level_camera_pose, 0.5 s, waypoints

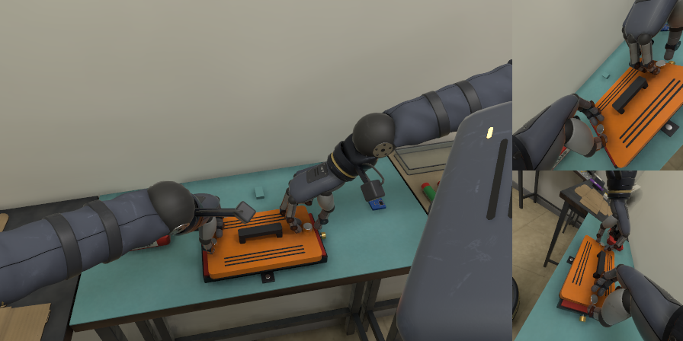R 64 557 485, 0 100 0, -100 0 5, 23, tips 15 27 124, 24 66 125, 6 65 125, -10 40 65, -21 39 59. L -119 557 457, 0 100 0, -9 0 -100, 23, tips 14 -28 124, 24 -66 126, 6 -66 125, -10 -40 66, -22 -39 59. Base. Camera 608, -4 65 76, 100 6 0
R516639371500600500400500505023t500500500i500500500m500500500r500500500l500500500 L470639364500600500491500400023t500500500i500500500m500500500r500500500l500500500 B500500500

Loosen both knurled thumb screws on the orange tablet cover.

R516639371500600500424500565023r500500501l500499501 L470639364500600500433500426023t500501500l501500500
